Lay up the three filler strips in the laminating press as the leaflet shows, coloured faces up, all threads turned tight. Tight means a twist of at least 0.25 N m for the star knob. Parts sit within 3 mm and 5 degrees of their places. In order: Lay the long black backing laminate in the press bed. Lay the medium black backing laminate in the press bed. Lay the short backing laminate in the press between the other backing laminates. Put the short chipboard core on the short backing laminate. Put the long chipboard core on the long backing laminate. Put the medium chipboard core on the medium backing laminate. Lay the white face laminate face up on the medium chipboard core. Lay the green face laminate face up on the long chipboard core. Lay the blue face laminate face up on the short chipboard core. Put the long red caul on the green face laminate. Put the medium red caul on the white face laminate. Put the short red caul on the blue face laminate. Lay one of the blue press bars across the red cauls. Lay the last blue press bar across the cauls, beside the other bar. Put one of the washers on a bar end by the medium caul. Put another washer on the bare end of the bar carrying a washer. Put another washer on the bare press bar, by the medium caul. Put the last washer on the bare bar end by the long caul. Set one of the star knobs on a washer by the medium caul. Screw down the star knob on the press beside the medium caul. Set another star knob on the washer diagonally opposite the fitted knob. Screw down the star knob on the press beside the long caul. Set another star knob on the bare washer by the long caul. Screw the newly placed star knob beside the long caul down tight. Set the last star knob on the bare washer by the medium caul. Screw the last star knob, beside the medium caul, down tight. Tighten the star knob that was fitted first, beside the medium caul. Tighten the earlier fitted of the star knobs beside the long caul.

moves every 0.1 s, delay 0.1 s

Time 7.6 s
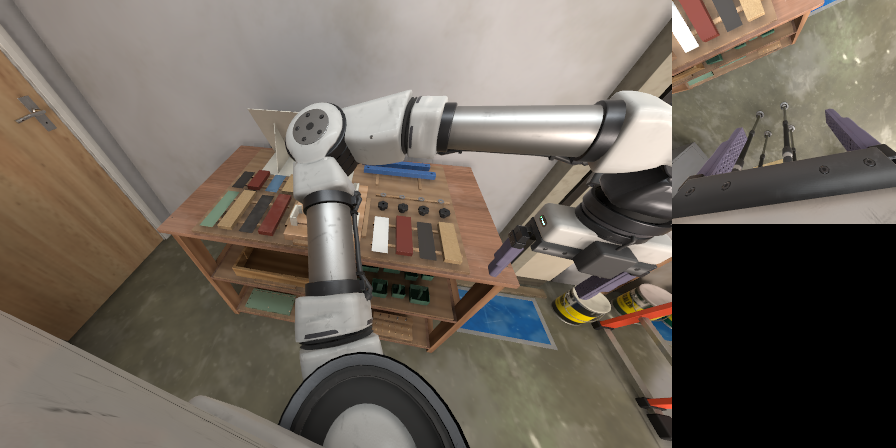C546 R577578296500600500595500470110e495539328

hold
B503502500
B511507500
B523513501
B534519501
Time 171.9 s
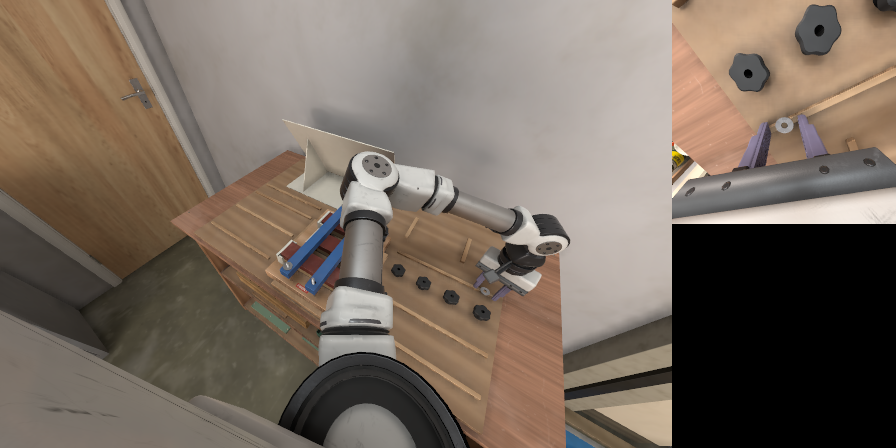C546 R601642325500600500433500574039e514561335

R500501500500500501479
hold
hold
hold
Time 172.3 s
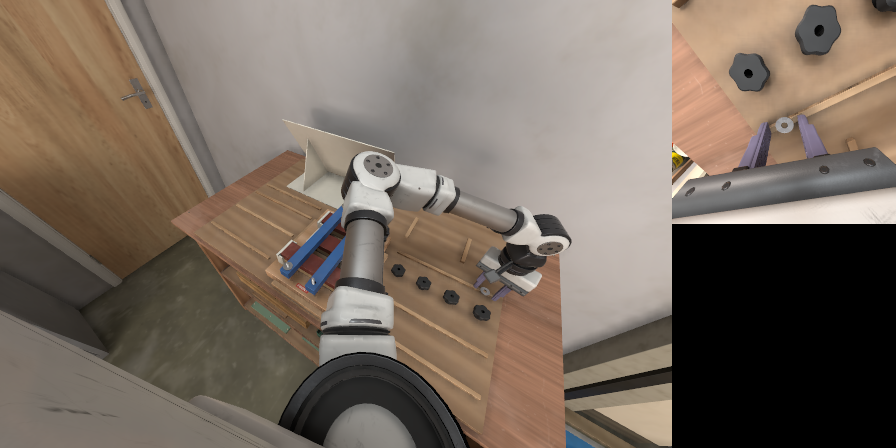C546 R601642325500600500433500574029e515561335

hold
hold
hold
hold
R499492501
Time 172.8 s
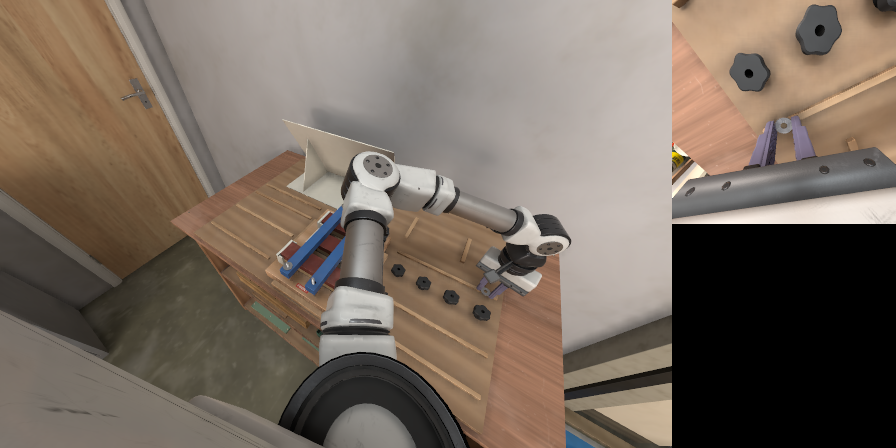C546 R601642325500600500433500574022e515561335

R497482501501500500500
R488473499
R475470498
R458473498
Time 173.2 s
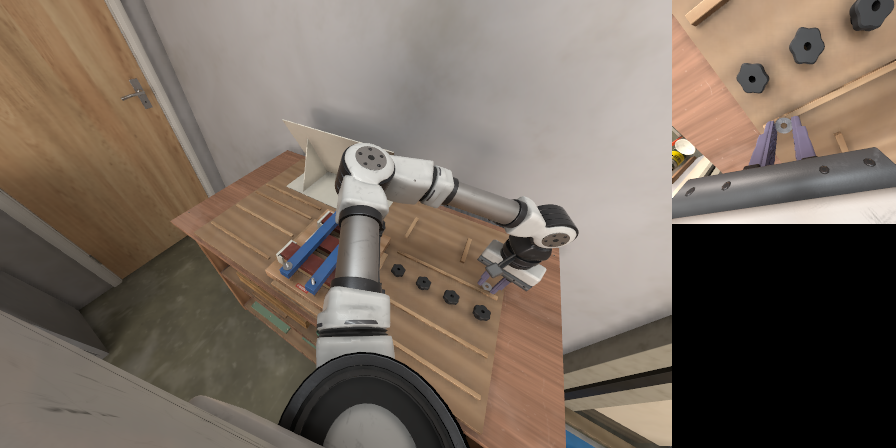C546 R595632325500600501433499574022e508554334

R445478497
R439482497
R438484497e436491484
R438486497e435500481
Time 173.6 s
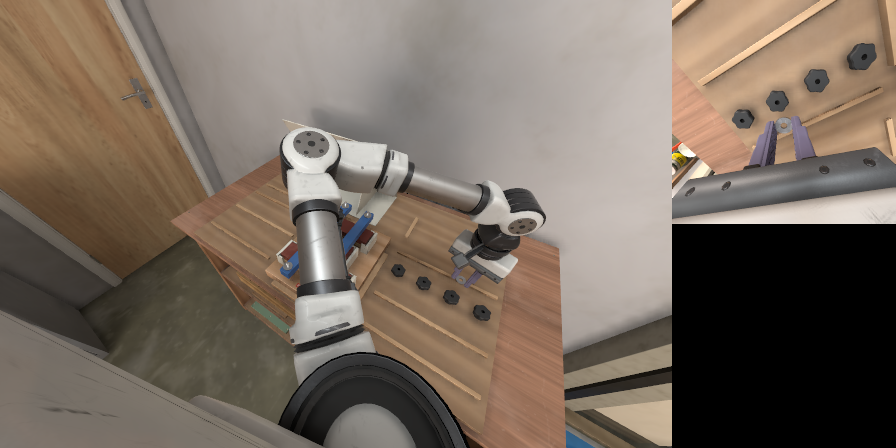C546 R570623323500600501433499574022e482548328

R438487497e434513479
R438487497e435512472
R437487497e436505462
R437487497e440503455
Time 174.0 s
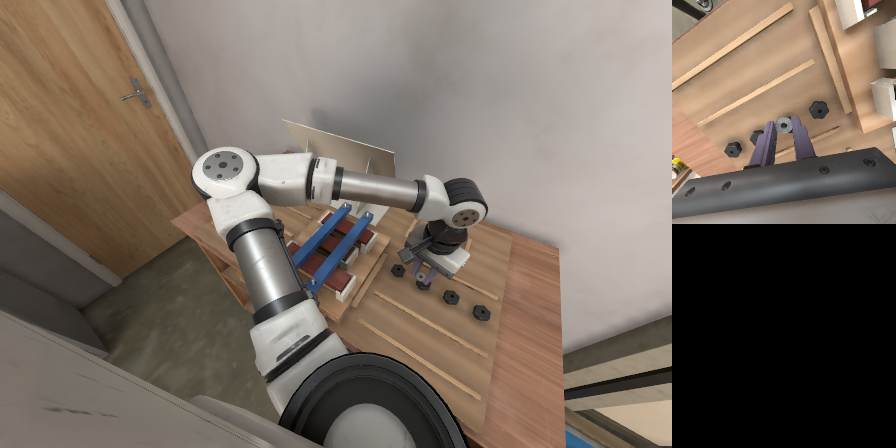C546 R543617321500600501433499574022e453551315

R438488497
R438489497
R437489497
R437489497e460505433
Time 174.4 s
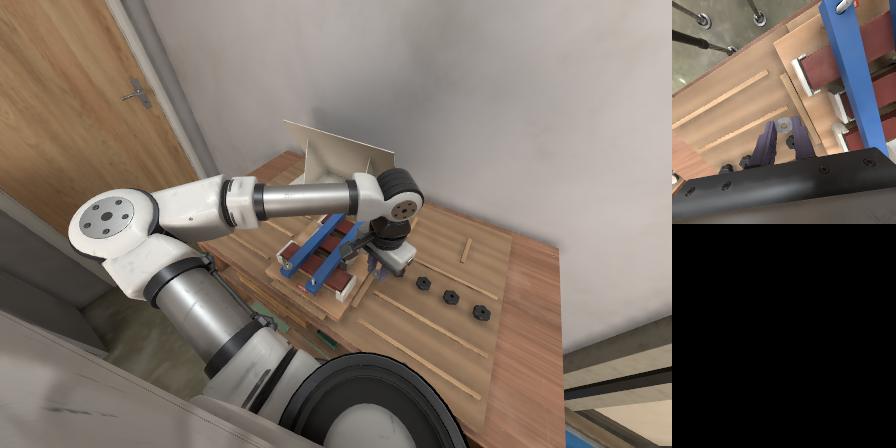C546 R516612319500600501433499574022e430555290

R438489497e468506433
R443490497
R451493498
R464497499
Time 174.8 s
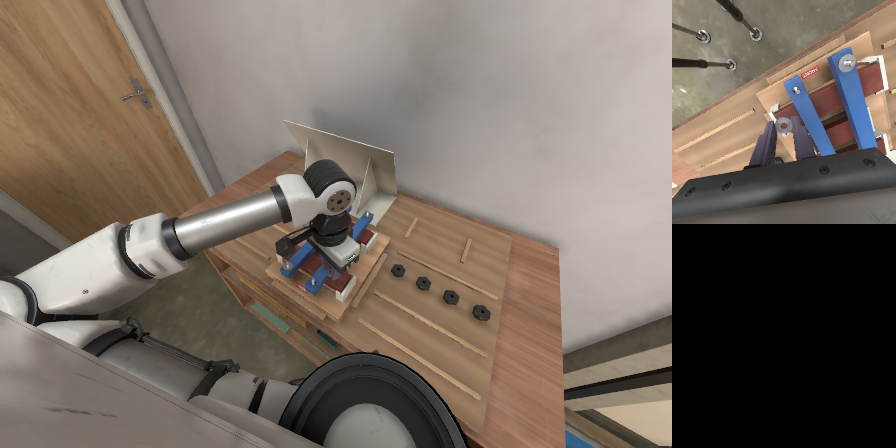C546 R491608317500600501433499574022e419559264

R476499500
R488500500
hold
hold
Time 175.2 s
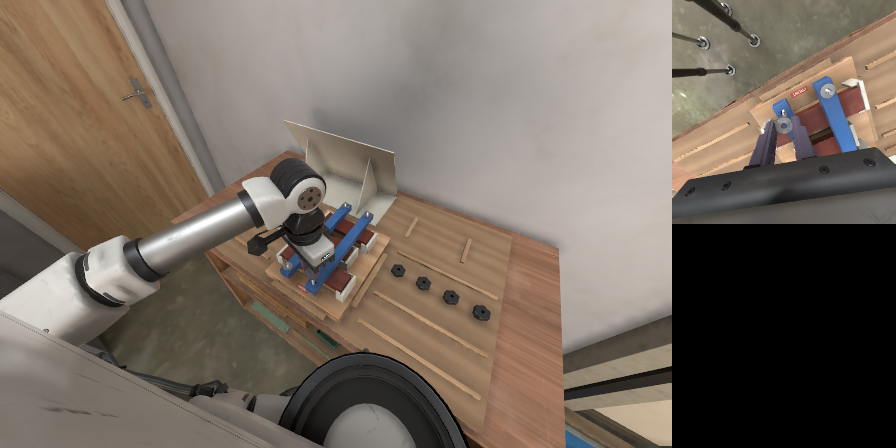C546 R485608317500600501433499574022e418561258

hold
R501508502
R502516503499500500500
R502517502
R501513500
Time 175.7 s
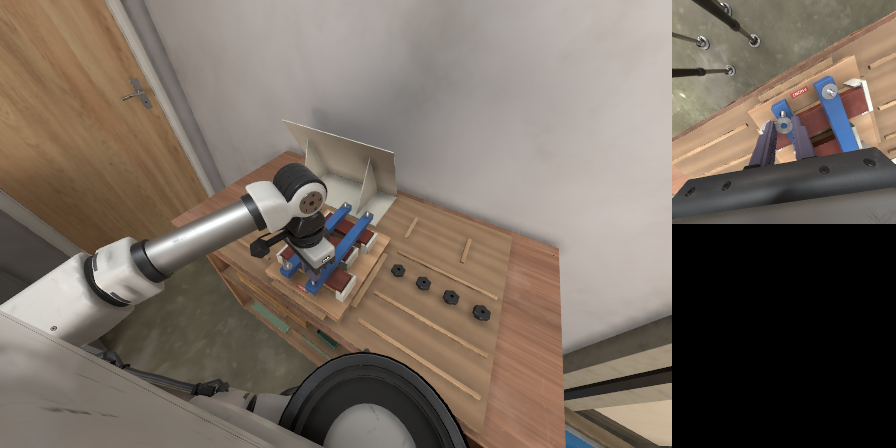C546 R485612318500600500433500574022e418563260

R501507499
hold
hold
hold
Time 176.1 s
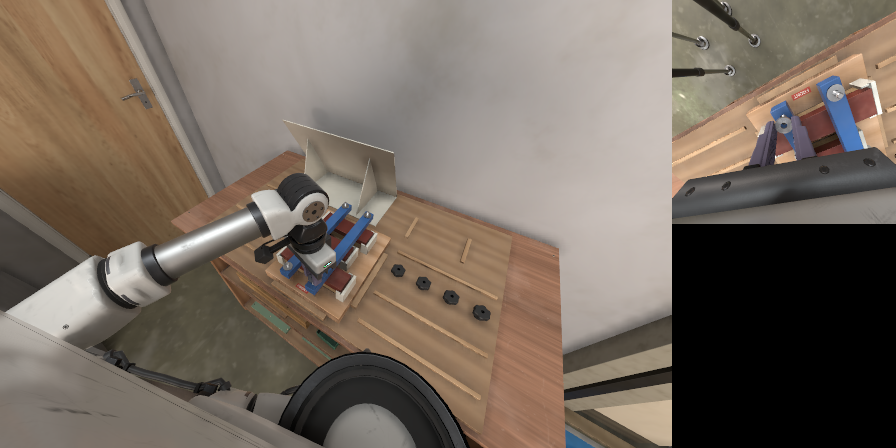C546 R486615317500600500433500574022e417564260

R499500500
hold
R499502500
R500504500
R500505500
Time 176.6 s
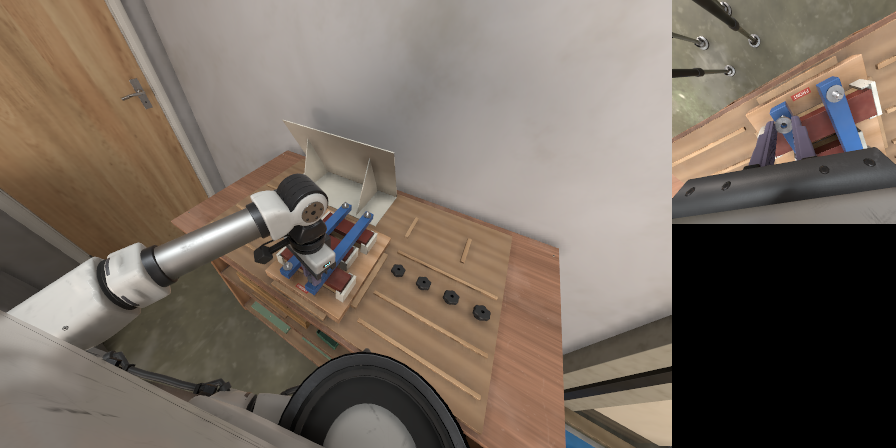C546 R485616318500600500433500574022e417564259

R500505500
R500506500
R500506500
R500505500
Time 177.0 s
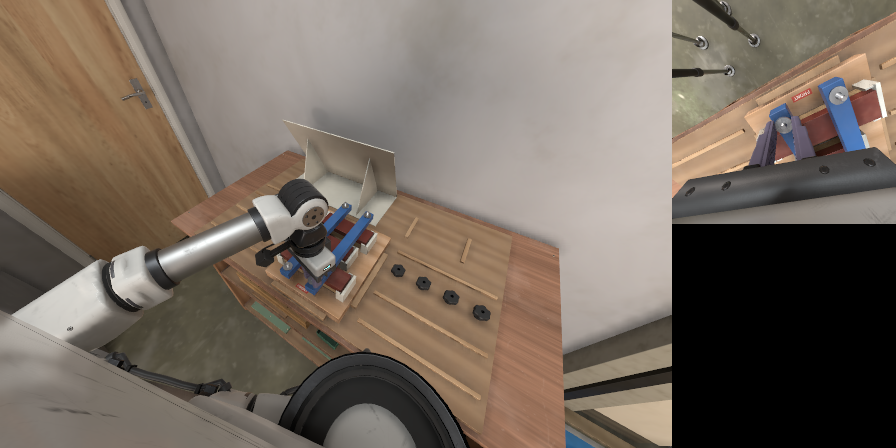C546 R485618318500600500433500574022e417565260

R500505500
R500504500
hold
hold
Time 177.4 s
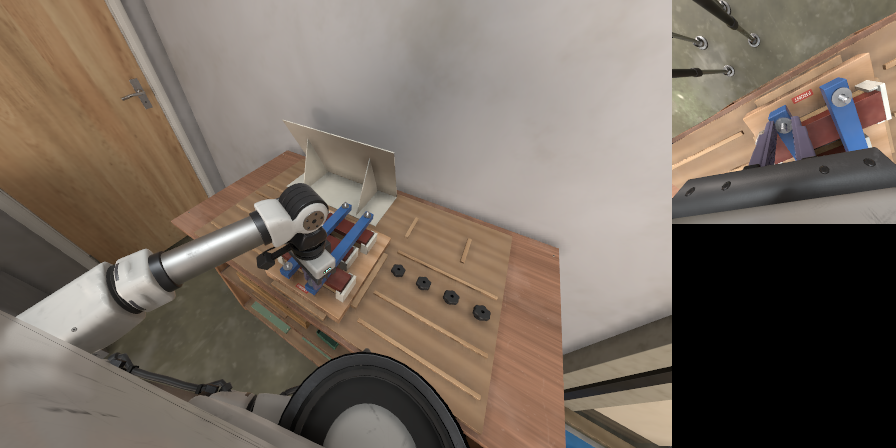C546 R485620317500600500433500574022e417566260

hold
R500500500500500499517
hold
hold
hold
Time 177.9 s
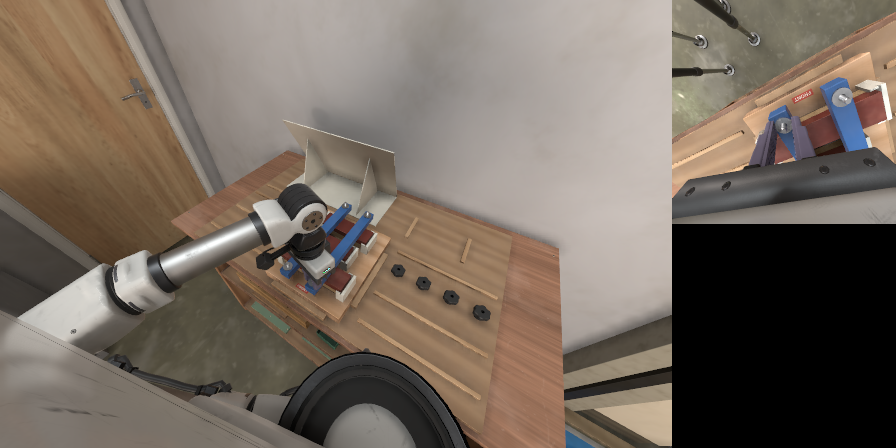C546 R485620317501600500433501574022e417567259

hold
hold
hold
hold
R500489500
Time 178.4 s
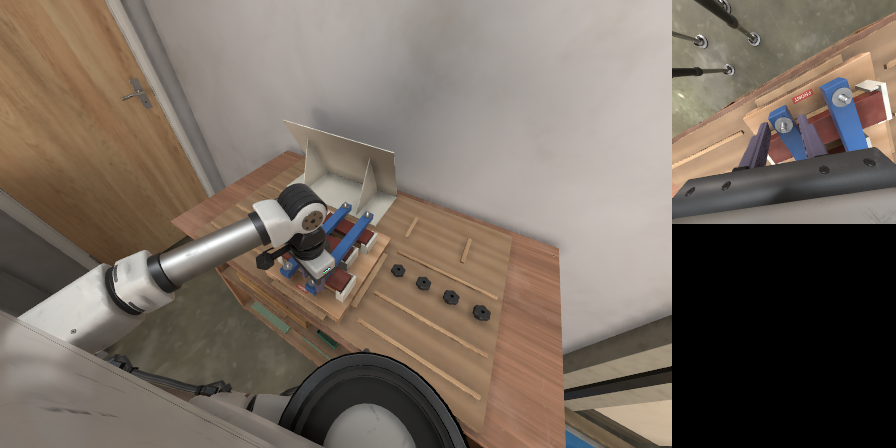C546 R485620317501600500433501574039e417567259

R503480502501501501514
R522483508501505501500
R542492514500510500500
R553500519500513500500
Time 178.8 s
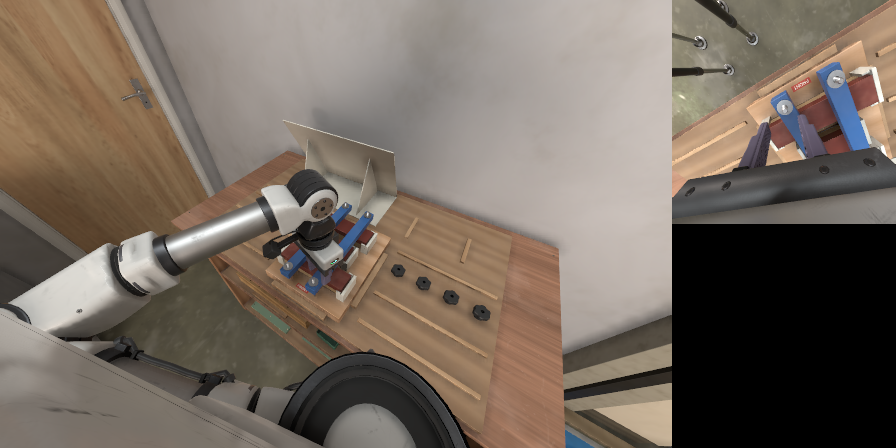C546 R495613321500600501439499579041e420561271

R556505519500514500500
R556507519500514500500
R556509520500514500500
R556512520500514499500
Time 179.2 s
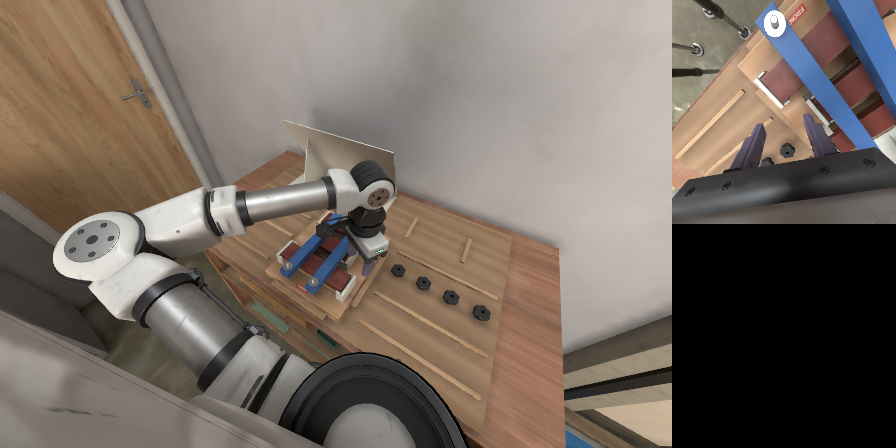C546 R519616330499600500457499590053e435558299

R554514519500513499500
R548515516500512499500
R540515514501510500500
R527514510501508500500
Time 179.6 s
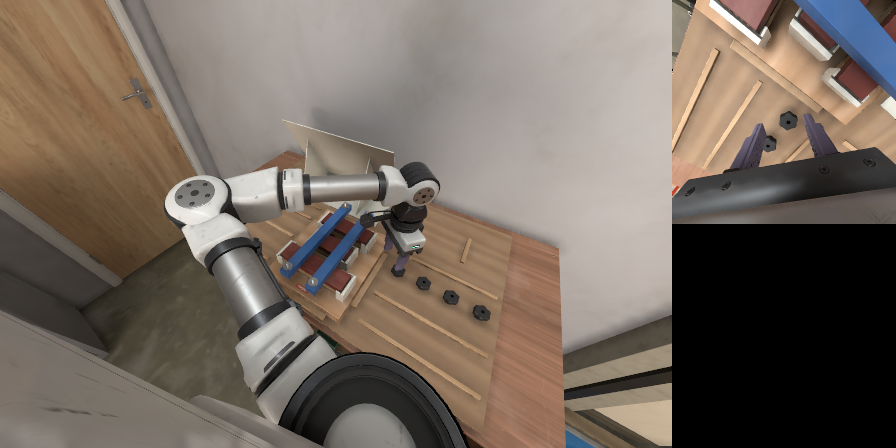C546 R540622338499600500474500596053e453561318

R515512505500505499500
R506507502500502499500
hold
hold
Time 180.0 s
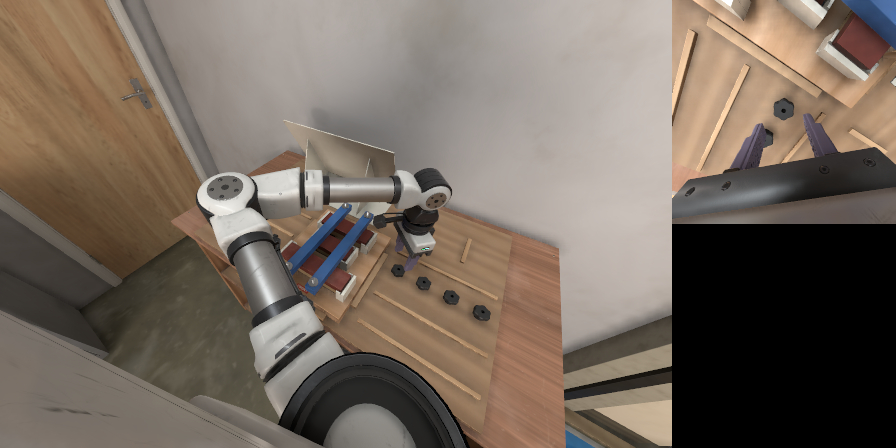C546 R544626339500600500478500598053e456562321

hold
hold
R499508500
R499517500
R499523499500501500500
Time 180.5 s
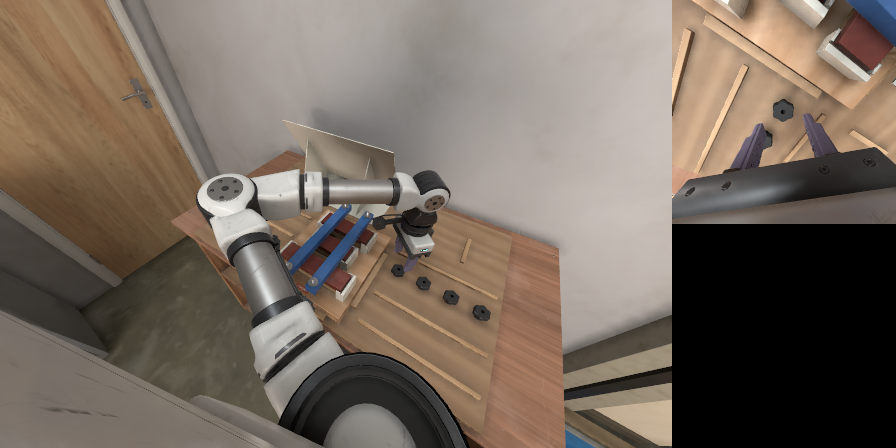C546 R544629339500600500478500598053e456564321

R500524499
R500522500e500515502
R500519500
R500514500
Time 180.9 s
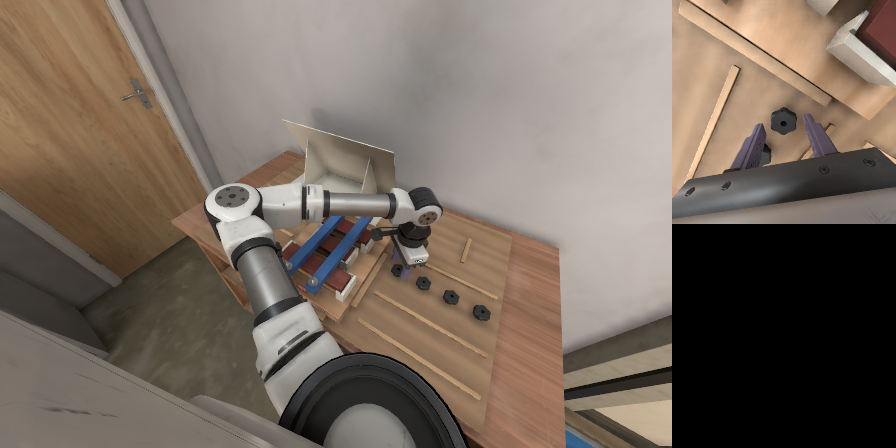C546 R544639339500600500479500598053e456570322

R500510500
R500505500
hold
hold
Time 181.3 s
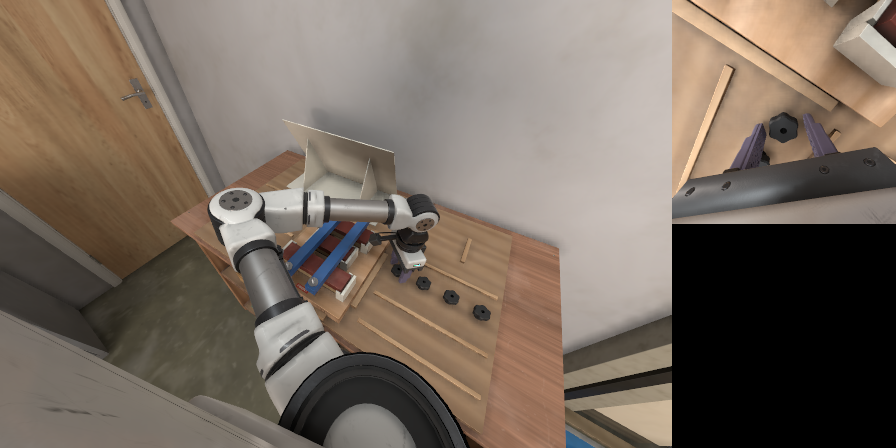C546 R544641339500600500479500598053e456571322

R500500500500500500475
hold
hold
hold
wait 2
